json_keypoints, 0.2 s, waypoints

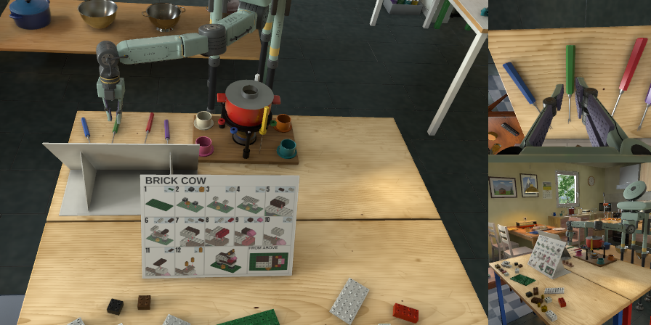R 666 -525 57, 8 -1 -100, 3 100 -1, 21. Base. Camera 1948 -259 1139, -69 12 -71, 8 99 9
{"arm": {"points": [656.4, -523.6, 176.4, 665.0, -545.2, 56.9, 666.3, -504.5, 56.6]}, "base": [0.0, 0.0, 0.000]}

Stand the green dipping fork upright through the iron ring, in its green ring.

{"arm": {"points": [655.5, -524.7, 171.0, 664.7, -545.1, 51.4, 666.3, -505.0, 51.5]}, "base": [0.2, 0.2, 0.000]}
